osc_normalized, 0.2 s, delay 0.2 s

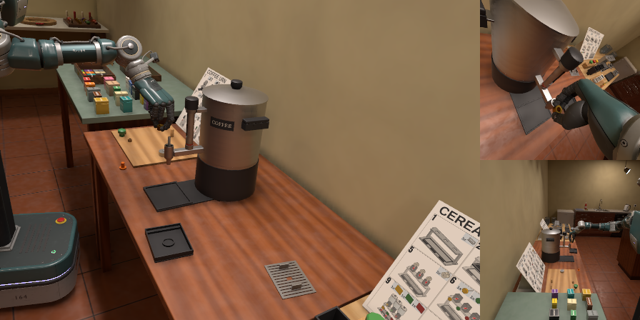R 538 -456 238, 0 1 -100, 76 -65 0, 11, tips 15 34 125, 24 58 125, 7 60 125, -10 43 56, -22 41 51. Base. Camera 448 -1479 656, 29 85 -45, 96 -27 12

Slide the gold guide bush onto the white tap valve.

[0.028, -0.033, -0.041, 0.000, 0.000, 0.000, 1.00, -0.002, -0.008, -0.003, 0.006, 0.006, -0.001, 0.000, 0.000, 0.000, 0.000, 0.000, 0.000, 0.000, 0.000, 0.000, 0.000, 0.000, 0.000]
